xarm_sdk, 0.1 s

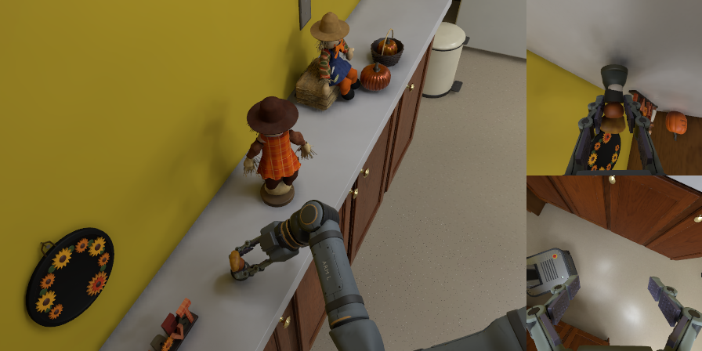R 635 -229 90, 18 39 -91, 93 -37 2, 106. L 465 649 80, 14 78 -61, -96 -5 -28, 32. Camera -58 639 999, 63 -9 -77, -27 -96 -10
right.set_servo_cartesian([635.0, -229.4, 89.7, 178.5, -25.1, 68.9])
right.set_gripper_position(850)
left.set_servo_cartesian([464.6, 648.5, 80.4, -155.1, 47.8, -67.9])
left.set_gripper_position(256)

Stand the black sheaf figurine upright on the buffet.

right.set_servo_cartesian([635.1, -229.6, 89.6, 178.5, -25.2, 68.9])
left.set_servo_cartesian([464.4, 639.5, 76.8, -166.6, 51.0, -84.4])
left.set_gripper_position(0)
